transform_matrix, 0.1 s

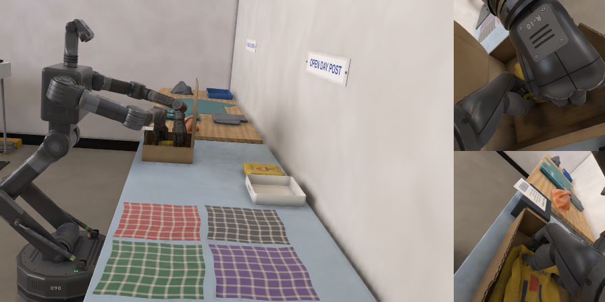R 428 194 33, 0 3 -100, 7 100 3, 5, tips 15 33 124, 21 53 126, 4 52 126, -13 52 123, -28 52 109. L 531 184 35, -1 9 -100, -7 99 9, 0, tips 16 -43 123, 21 -60 125, 3 -52 127, -13 -50 122, -28 -52 110. Base. Camera 531 -2074 674, 12 95 -28, 99 -10 10
right matrix: -0.997 0.074 0.004 0.428 0.074 0.997 0.033 0.194 -0.002 0.033 -0.999 0.033; gripper: 0.005; thumb: 0.015 0.033 0.124; index: 0.021 0.053 0.126; middle: 0.004 0.052 0.126; ring: -0.013 0.052 0.123; little: -0.028 0.052 0.109
left matrix: -0.998 -0.070 -0.008 0.531 -0.070 0.994 0.089 0.184 0.002 0.089 -0.996 0.035; gripper: 0.000; thumb: 0.016 -0.043 0.123; index: 0.021 -0.060 0.125; middle: 0.003 -0.052 0.127; ring: -0.013 -0.050 0.122; little: -0.028 -0.052 0.110
base: 0.000 0.000 0.000

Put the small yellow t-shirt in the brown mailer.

right matrix: -0.997 0.074 0.004 0.428 0.074 0.997 0.034 0.196 -0.002 0.034 -0.999 0.032; gripper: 0.025; thumb: 0.015 0.024 0.125; index: 0.021 0.068 0.126; middle: 0.004 0.068 0.126; ring: -0.013 0.069 0.122; little: -0.028 0.069 0.110
left matrix: -0.998 -0.070 -0.008 0.531 -0.070 0.993 0.090 0.184 0.002 0.090 -0.996 0.033; gripper: 0.023; thumb: 0.015 -0.026 0.124; index: 0.021 -0.067 0.125; middle: 0.004 -0.067 0.125; ring: -0.012 -0.066 0.122; little: -0.028 -0.070 0.109
